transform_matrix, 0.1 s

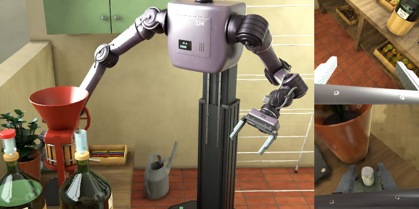R 529 -547 67, 81 5 -58, 5 -100 -1, 40. L 315 338 296, 75 -23 -62, -17 -97 15, 110. Base. Camera 1550 873 940, -75 -56 -35, -59 80 -1
right matrix: 0.579 0.051 0.814 0.529 0.024 -0.999 0.045 -0.547 0.815 -0.007 -0.579 0.067; gripper: 0.040
left matrix: 0.634 -0.174 0.753 0.315 0.004 -0.974 -0.228 0.338 0.773 0.148 -0.617 0.296; gripper: 0.110
base: 0.000 0.000 0.000

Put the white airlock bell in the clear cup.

right matrix: 0.580 0.049 0.813 0.530 0.024 -0.999 0.043 -0.546 0.815 -0.005 -0.580 0.065
base: 0.000 0.000 0.001
